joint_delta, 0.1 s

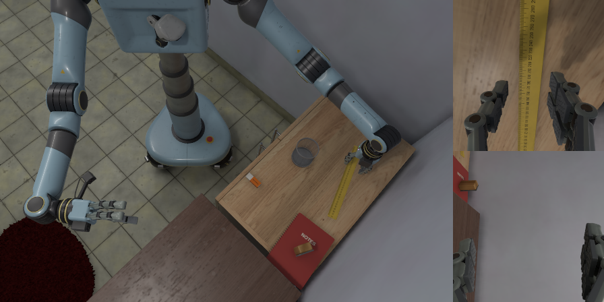R joints 66 1 31 90 -86 4, 688 -24 330, 8 100 -1, 0 1 100, 104. L joints 41 48 40 36 -92 -61, 448 689 55, -1 -1 -100, 45 90 -1, 46. Torso joints 458. Camera 845 211 1139, -38 1 -92, 0 100 1

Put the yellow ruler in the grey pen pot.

R502500497500500498500 L513490461485526485500
